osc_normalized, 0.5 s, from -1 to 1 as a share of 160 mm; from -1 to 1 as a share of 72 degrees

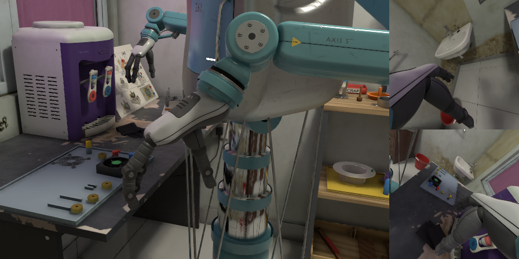R 115 -516 919, -1 0 -100, 86 51 0, 96, tips 15 -10 124, 24 103 125, 7 103 125. L 350 340 921, 0 0 -100, -100 0 0, 96, tips 15 12 123, 21 -106 124, 4 -106 125. Base. Camera 533 788 1163, -41 -86 -31, -90 43 2

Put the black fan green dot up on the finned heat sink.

[0.491, 0.560, 0.062, -0.002, 0.000, 0.380, -1.00, 0.000, 0.000, 0.000, 0.000, 0.000, 0.000, 0.000, 0.000, 0.000, 0.000, 0.000, 0.000, 0.000, 0.000, 0.000, -1.00, 0.000, 0.000, 0.000, 0.000, 0.000, 0.000, 0.000, 0.000, 0.000, 0.000, 0.000, 0.000]
